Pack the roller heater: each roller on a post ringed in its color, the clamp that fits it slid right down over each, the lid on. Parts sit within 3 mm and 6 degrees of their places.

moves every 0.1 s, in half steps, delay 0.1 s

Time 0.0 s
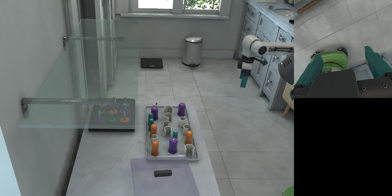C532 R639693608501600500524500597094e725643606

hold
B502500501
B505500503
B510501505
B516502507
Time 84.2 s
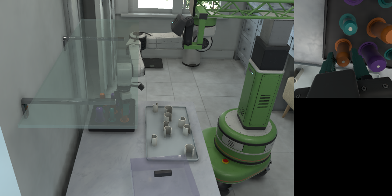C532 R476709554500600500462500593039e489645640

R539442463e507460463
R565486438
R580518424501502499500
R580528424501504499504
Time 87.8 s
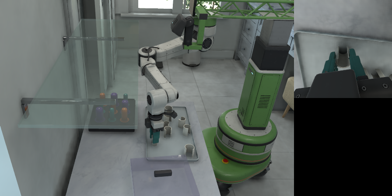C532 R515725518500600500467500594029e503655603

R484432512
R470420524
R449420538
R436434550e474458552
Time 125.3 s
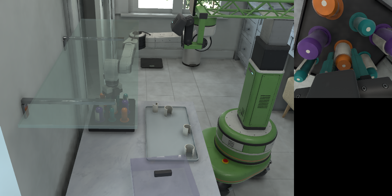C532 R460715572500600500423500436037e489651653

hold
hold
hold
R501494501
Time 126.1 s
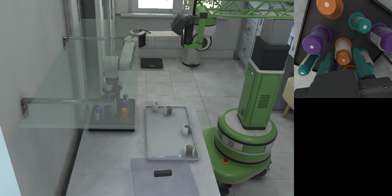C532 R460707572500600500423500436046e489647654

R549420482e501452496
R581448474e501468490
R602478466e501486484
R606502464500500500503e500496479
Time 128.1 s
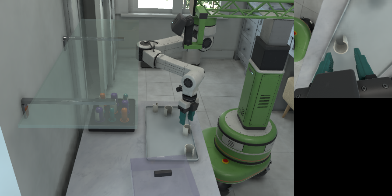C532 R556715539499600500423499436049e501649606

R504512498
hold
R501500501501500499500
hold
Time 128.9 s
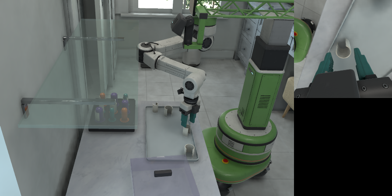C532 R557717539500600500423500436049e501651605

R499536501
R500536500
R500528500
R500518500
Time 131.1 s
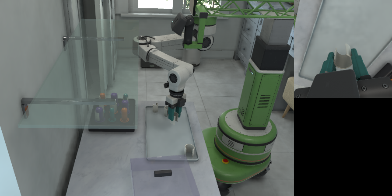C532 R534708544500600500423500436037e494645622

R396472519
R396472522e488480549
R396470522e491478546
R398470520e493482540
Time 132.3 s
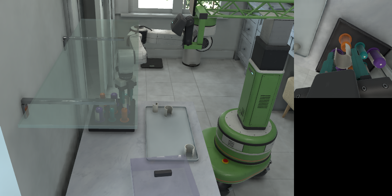C532 R477695555501600500423501436037e490640640

R497506500499500501500
hold
hold
hold
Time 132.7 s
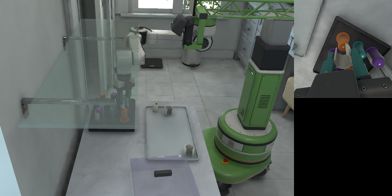C532 R476696555500600500423500436037e490640640

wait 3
R501500499
hold
hold
R500498500
R500500500
R500512500
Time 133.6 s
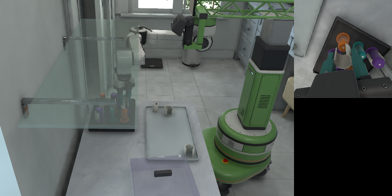C532 R477696554500600500423500436037e490640640

R499528501e499510499
R500542500e499518499
R500550500e499526499
R501558501e499532501
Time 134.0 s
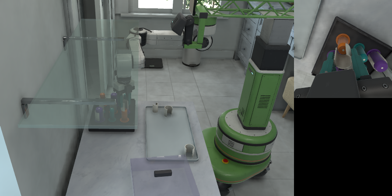C532 R476703554500600500423500436037e489644640

R500560500e500530497
R500548500e501526499
R500532500500500500514
R501516501500500500509
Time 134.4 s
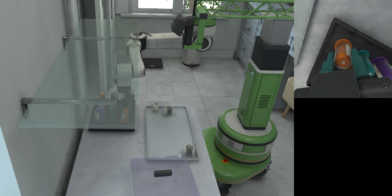C532 R476714554500600500423500436037e490649640

hold
R500500500
hold
hold
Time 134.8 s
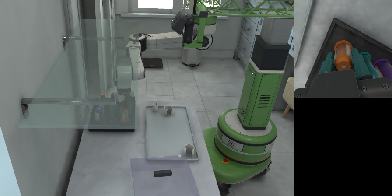C532 R476716555500600500423500436046e490650640

R500494500
R500478500
R500458500
R504430498
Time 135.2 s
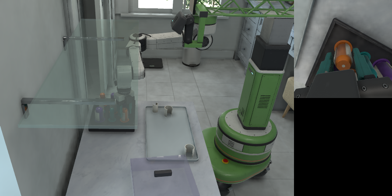C532 R476713554500600500423500436046e490648640

R514414491
R537422474500504500500e505450477
R565444456500510500500
R581472444500516500500
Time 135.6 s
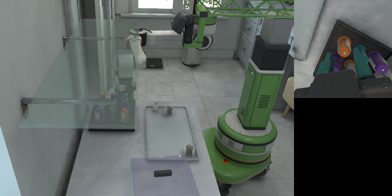C532 R482698551500600500422500437046e490639636

R581494444500518500500
R554506465501512499500e508514459
R519502488e502528486
R501500499500502500500e500540494
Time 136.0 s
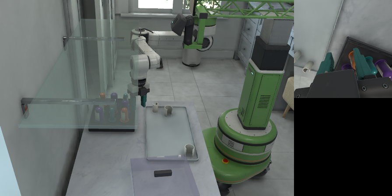C532 R495696542500600500416500445046e492642628

R516506488500504500511e502528489
R551514465500514500500
R578520447500520500500e517502443
R589528441500522500500e524508432
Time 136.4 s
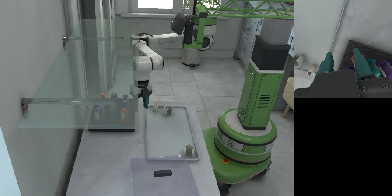C532 R502698537500600500413500451046e494646621

R588520439500522500500e528506431
R588522439500524500500e529510429
R588524439500524500500e537510430
R589524441500522500500
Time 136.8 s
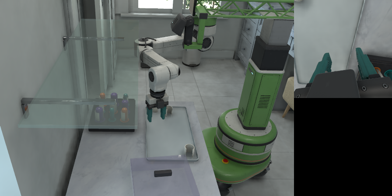C532 R521703524500600500406500467057e501648606

R588522439499522499500
R588524439499522499500
R587524441500522500500
R584522444500520500500
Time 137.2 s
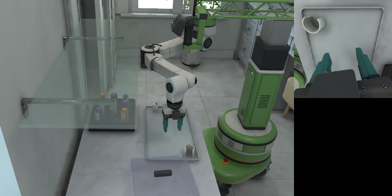C532 R539708511500600500401500483057e512651590

R571522451499516501500
R556526462
R539526476499504499500
R519520485
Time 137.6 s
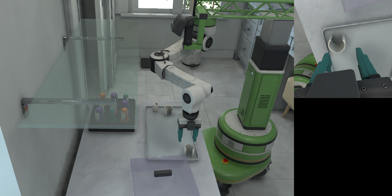C532 R554714502500600500400500492057e522655581

R507514493
hold
hold
hold
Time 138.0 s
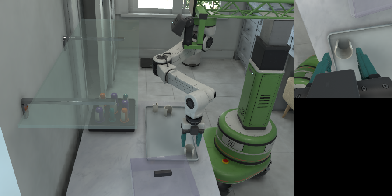C532 R555716500500600500400500493057e522656581

hold
R499514501
R499528501
R499538501
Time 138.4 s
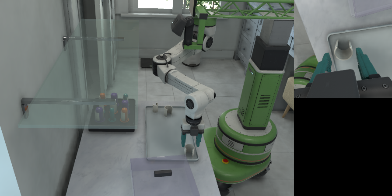C532 R555719501500600500400500493057e522658581

R500536500
R501530501
R500518500
hold
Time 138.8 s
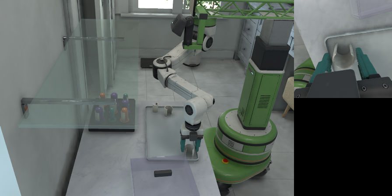C532 R555725501500600500400500493057e523662581

R500502500
R501500501500500500460
R500500500501500501460
R500498500501500501460
R500498500500500500500
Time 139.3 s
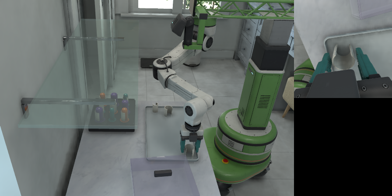C532 R555726500500600500400500493056e524662581

R500498500499500499460
R500500500500500500460
R499496501500500500490
R496480504500500500490
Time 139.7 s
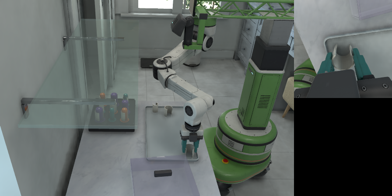C532 R555726500500600500400500493043e523662581

R491460510500500500490
R473444527e467466524
R453440546
R433450561
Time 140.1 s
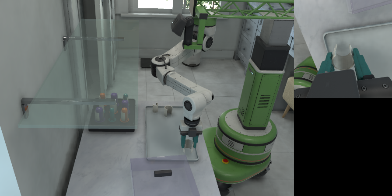C532 R551717504500600500400500493043e516656586

R425464570
R421472574e438488576
R420478576e443488580
R420480576e447484584
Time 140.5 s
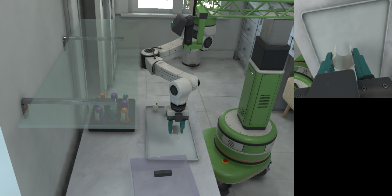C532 R535709519500600500400500493043e503654603

R420478576
R421478574
R421480574
R421480574
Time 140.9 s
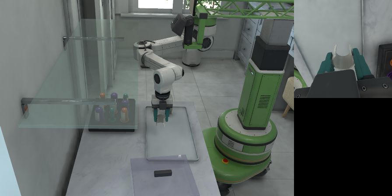C532 R518705535500600500400500493043e494652621

R421480574
R420478576e480484584
R420478576e484482586
R421478574
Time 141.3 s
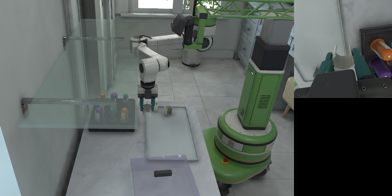C532 R501701551500600500400500493043e490649639

R421480574
R421480574
R420480576
R420480576e502486566
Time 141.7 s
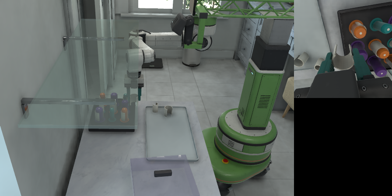C532 R484696567500600500400500493043e489648655

R421480574e501484561
R424482571e505488551
R428486567e506496546
R442500555e504504534
